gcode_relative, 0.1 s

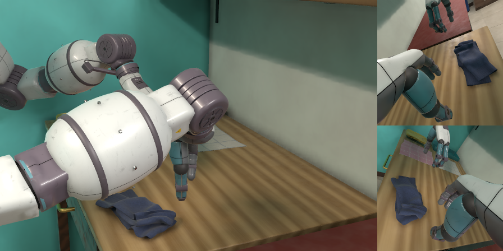R 557 -303 136, 0 10 -100, 35 93 9, 61, tips 21 17 153, 30 99 154, 6 99 154. L 536 5 131, 1 1 -100, -49 87 0, 90, tips 21 -3 153, 30 -113 155, 5 -113 154. Base. Camera 288 -1158 543, 30 91 -30, 95 -31 1

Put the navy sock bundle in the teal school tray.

T1 G91 G1 X7.6 Y-11.1 Z3.1 A-1.2 B0.3 C-3.8 S61.7
T2 G91 G1 X-5.5 Y-17.5 Z-2.0 A0.1 B0.0 C-1.2 S90.0
